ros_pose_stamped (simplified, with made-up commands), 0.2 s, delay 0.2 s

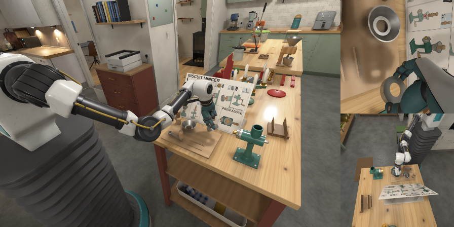R 463 -570 971, -26 -53 -81, 76 40 -51, 52, tips 15 14 124, 24 81 125, 6 81 125, -11 43 57, -22 42 52. Base. Camera -173 -700 1492, 71 42 -56, 46 -89 -8
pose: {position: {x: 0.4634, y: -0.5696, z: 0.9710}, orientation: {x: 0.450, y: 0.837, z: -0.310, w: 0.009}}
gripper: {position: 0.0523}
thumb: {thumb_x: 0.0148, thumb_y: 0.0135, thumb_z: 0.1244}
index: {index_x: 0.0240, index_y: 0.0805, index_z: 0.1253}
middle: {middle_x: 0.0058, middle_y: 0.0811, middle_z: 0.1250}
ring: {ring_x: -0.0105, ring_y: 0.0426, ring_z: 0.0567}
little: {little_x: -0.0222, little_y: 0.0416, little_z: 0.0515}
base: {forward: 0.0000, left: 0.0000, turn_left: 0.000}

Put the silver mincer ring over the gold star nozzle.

pose: {position: {x: 0.4555, y: -0.5812, z: 0.9774}, orientation: {x: 0.357, y: 0.827, z: -0.434, w: 0.008}}
gripper: {position: 0.0373}
thumb: {thumb_x: 0.0160, thumb_y: 0.0343, thumb_z: 0.1213}
index: {index_x: 0.0230, index_y: 0.0705, index_z: 0.1243}
middle: {middle_x: 0.0056, middle_y: 0.0711, middle_z: 0.1230}
ring: {ring_x: -0.0107, ring_y: 0.0427, ring_z: 0.0563}
little: {little_x: -0.0218, little_y: 0.0417, little_z: 0.0516}
